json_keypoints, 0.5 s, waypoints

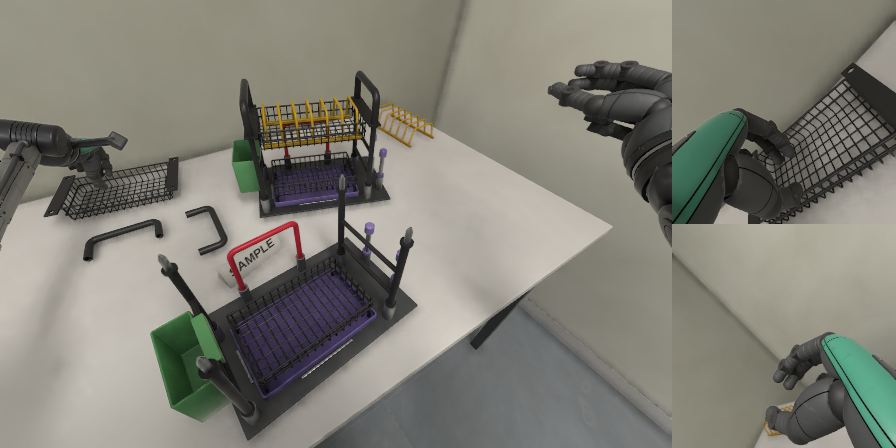R 536 -293 362, 88 48 -6, 48 -86 17, 25, tips 15 27 124, 23 67 125, 6 67 125, -10 40 66, -22 39 59. L 704 539 99, 14 21 -97, -92 -35 -21, 27, tips 15 -26 124, 24 -69 126, 6 -69 126, -10 -40 66, -21 -39 60. Base. Head 0 34. Camera 167 0 486, 71 0 -71, 0 -100 0
{"right": {"points": [431.1, -350.2, 368.7, 525.6, -273.5, 358.3, 547.3, -312.6, 365.9], "thumb": [14.9, 26.7, 124.0], "index": [23.4, 67.0, 125.0], "middle": [6.5, 67.1, 125.2], "ring": [-9.7, 39.9, 65.8], "little": [-21.6, 38.9, 59.4]}, "left": {"points": [687.1, 513.3, 215.4, 681.8, 530.6, 94.4, 725.3, 547.1, 104.2], "thumb": [15.3, -26.4, 124.4], "index": [23.6, -69.0, 125.7], "middle": [6.0, -68.9, 125.7], "ring": [-10.1, -40.2, 65.9], "little": [-21.3, -38.7, 59.9]}, "base": [0.0, 0.0, 0.000], "head": [0.000, 0.601]}

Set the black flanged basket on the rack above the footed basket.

{"right": {"points": [431.0, -350.2, 368.8, 525.5, -273.5, 358.3, 547.2, -312.7, 366.0], "thumb": [15.0, 26.9, 124.0], "index": [23.3, 66.3, 125.0], "middle": [6.5, 66.9, 125.2], "ring": [-9.7, 40.0, 65.7], "little": [-21.3, 38.7, 59.1]}, "left": {"points": [686.4, 513.3, 198.5, 688.0, 533.2, 79.1, 717.8, 544.5, 85.8], "thumb": [16.3, -36.9, 121.4], "index": [22.5, -60.4, 124.2], "middle": [6.0, -59.9, 123.1], "ring": [-10.1, -40.2, 63.9], "little": [-21.3, -39.7, 57.9]}, "base": [0.0, -0.1, 0.000], "head": [-0.001, 0.601]}
